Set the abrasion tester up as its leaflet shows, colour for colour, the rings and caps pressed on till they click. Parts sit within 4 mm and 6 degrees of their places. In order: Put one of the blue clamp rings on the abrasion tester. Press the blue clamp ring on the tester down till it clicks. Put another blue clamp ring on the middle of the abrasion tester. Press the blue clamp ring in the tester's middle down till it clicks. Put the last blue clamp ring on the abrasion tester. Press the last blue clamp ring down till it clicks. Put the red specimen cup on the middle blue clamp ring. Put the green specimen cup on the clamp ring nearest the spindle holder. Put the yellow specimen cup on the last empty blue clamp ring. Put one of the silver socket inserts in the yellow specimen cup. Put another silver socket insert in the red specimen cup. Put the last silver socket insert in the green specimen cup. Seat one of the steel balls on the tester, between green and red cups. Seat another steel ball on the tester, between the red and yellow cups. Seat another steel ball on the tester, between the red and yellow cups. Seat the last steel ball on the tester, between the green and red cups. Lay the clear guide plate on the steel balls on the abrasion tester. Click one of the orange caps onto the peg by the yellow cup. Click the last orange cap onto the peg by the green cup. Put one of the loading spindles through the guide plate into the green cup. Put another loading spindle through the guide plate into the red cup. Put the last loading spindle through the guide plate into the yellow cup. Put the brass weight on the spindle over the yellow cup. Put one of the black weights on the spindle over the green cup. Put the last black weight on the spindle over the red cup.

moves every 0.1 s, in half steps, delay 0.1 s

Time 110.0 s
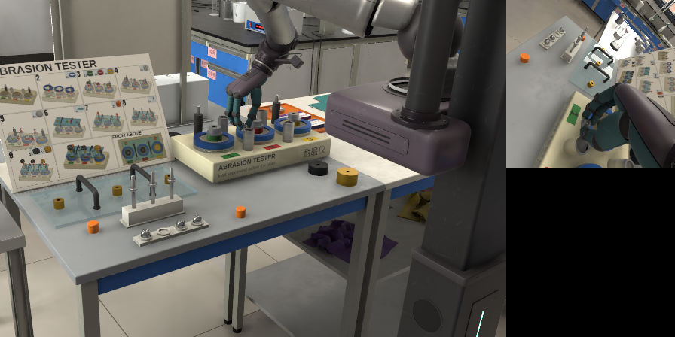C523 R502616590500600500419500441011t515533624i523560625m505556625r490543556l478542551e503523536

R515528526500480500500t500509497m500496498
R508524512t500509498
R505516504
hold
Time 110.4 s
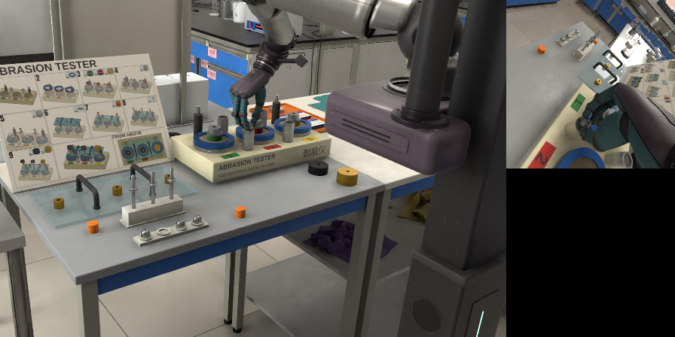C523 R504619594500600500426500433011t515532624i523560625m506556625r490543556l478542551e504527541

hold
Rt500511497
Rt500513496m500495498
Rt501514495i499494498m500494497
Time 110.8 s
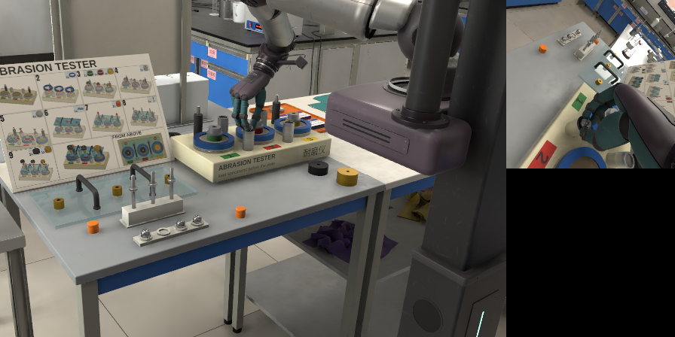C523 R504619594500600500426500432011t515532624i523560625m506556625r490543556l478542551e504527541

Rt500507498i500497499m500497499
R503500499t500499500i500499500m499500500
Rt500497500i500502500m500502500
R503498499t500496500i500505500m500505500
